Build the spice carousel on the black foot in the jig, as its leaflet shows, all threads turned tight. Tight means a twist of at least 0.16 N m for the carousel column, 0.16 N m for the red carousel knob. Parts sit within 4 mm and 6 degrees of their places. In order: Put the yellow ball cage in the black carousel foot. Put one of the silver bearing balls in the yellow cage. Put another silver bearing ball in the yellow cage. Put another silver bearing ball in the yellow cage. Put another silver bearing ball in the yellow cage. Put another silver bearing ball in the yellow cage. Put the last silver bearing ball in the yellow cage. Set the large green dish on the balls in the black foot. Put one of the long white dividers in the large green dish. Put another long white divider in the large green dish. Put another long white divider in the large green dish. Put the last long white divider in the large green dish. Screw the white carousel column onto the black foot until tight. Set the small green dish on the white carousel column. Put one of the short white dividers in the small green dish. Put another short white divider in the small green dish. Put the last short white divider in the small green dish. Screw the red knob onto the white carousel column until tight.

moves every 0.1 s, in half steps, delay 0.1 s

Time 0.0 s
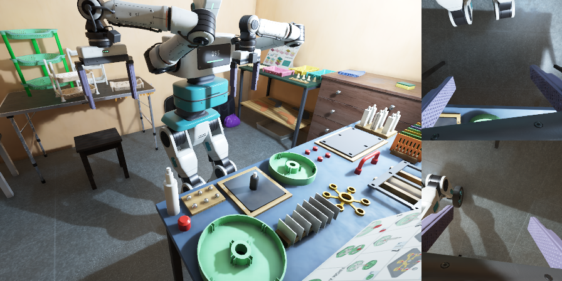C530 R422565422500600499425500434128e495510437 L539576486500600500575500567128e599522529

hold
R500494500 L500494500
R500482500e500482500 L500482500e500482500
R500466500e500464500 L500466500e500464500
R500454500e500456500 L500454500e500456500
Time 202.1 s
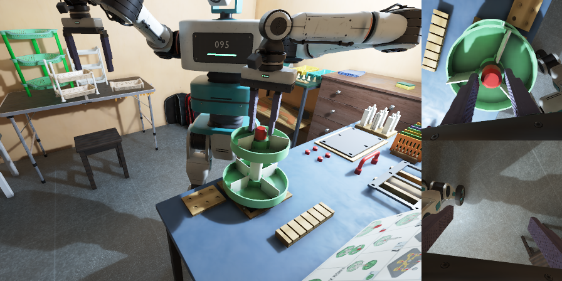C530 R390548465500600499402500521128e445493415 L538574388500600500408500540045e613509394

L500498500500396500500
L500500500500402500500
L500500500500440500500
L500500500500480500500
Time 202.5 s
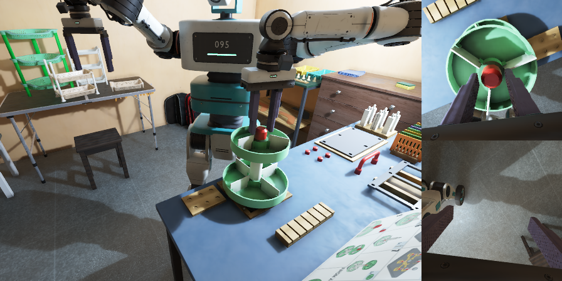C530 R390548465500600499402500521128e445493415 L538574388500600500405500468045e613506395

hold
L500500500500500500480
hold
hold
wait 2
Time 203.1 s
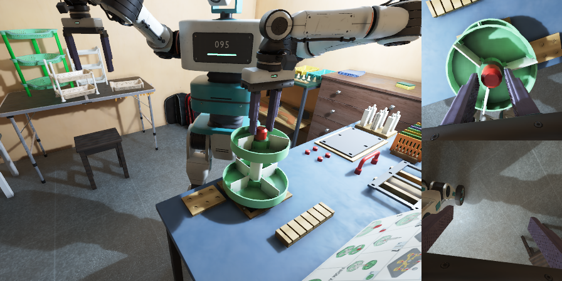C530 R390548465500600499402500521128e445493415 L538574388500600500406500465036e613506395

hold
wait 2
L500500500500542500500
L500500500500586500500
L500500500500600500500e502506498
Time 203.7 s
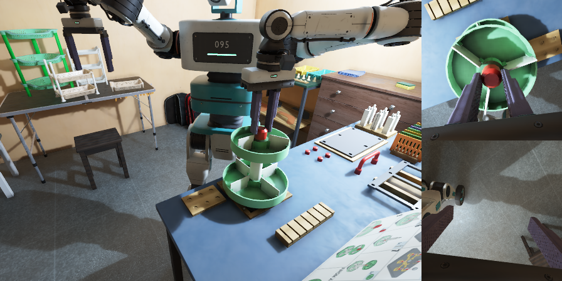C530 R390548465500600499402500521128e445493415 L538574388500600500403500477034e613506395

L500500500500600500500
L500500500498600500500
L500500500500600500500
L500500500500600500500
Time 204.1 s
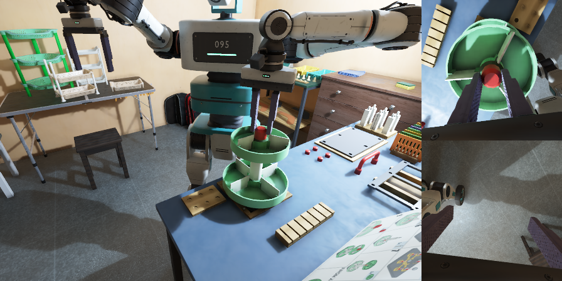C530 R390548465500600499402500521128e445493415 L538574388500600500414500551034e613509394

L500500500500602500500
L500500500500602500500e500508498
L500500500500600500500
L498500500500600500500
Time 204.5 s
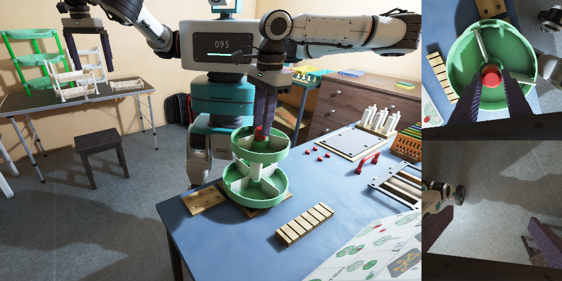C530 R390548465500600499402500521128e445493415 L538574388500600500474500597034e613512393

L498500500500600500500
L498500500500600502500e502506500
L500500500500602502500
L498500500500602500500
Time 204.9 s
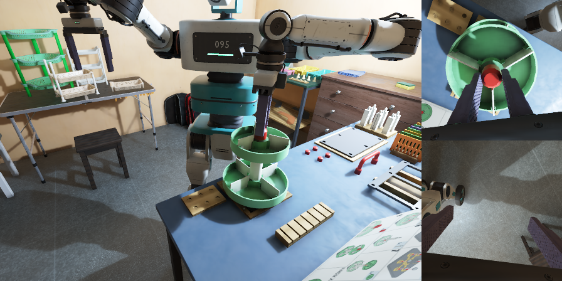C530 R390548465500600499402500521128e445493415 L538574388500600500548500588034e612514392

L498500500500600500500
L500500502500600502500
L500500502500600502500e500508500
L498500502500600500500
